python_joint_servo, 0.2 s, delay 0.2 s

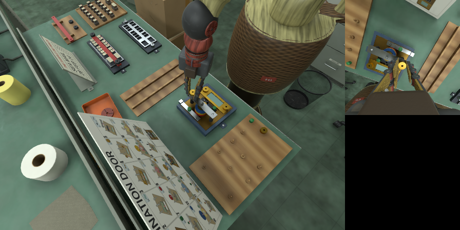R joints 40 11 38 101 0 31 -29, 404 -309 104, -1 0 -100, -17 -99 0, 22. Torso joints 310. Base. Camera 784 -268 635, -44 -15 -88, -24 97 -4
arm.servo_j([0.690, 0.185, 0.662, 1.760, -0.007, 0.536, -0.514])
arm.gripper.move(0.022)
torso.move(0.310)
base.move(0.000, 0.000, 0.000)

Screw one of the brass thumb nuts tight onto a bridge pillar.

arm.servo_j([0.690, 0.196, 0.669, 1.756, -0.008, 0.522, -0.513])
arm.gripper.move(0.000)
